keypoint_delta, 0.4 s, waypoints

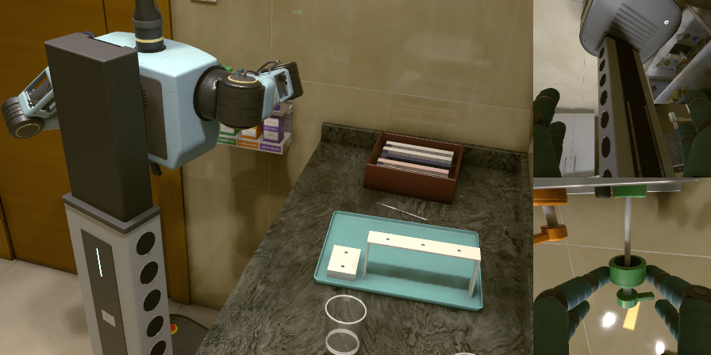R -105 625 1666, 56 -10 82, -83 0 56, 26, tips 19 -16 131, 19 27 134, -19 41 131, -19 -42 131. L -370 860 1489, 7 83 -56, 99 -13 -7, 112, tips 19 66 131, 19 -66 131, -19 -66 131, -19 66 131. Base. Camera 1644, 1 51 86, 100 -1 0

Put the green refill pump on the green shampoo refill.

R500546500488500508512500492t500510496i500483496m500500500r500500500 L500500500 B500499500
